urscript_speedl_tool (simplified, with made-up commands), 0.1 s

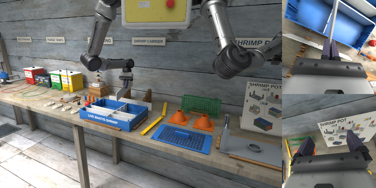R 685 124 893, 37 61 70, 88 1 -47, 94. L -116 346 1209, -11 88 -45, -98 -1 22, 3. Base. Camera 532, 0 32 95, 100 0 0

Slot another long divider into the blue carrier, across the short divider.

right: speedl(in_tool([0.000, 0.000, 0.000, 0.00, 0.00, 0.00]), a=5)
right: rq_move(0)
left: speedl(in_tool([0.066, 0.016, 0.062, -0.57, -0.01, 1.05]), a=5)
left: rq_move(254)
set_base([0.000, 0.000, 0.00])
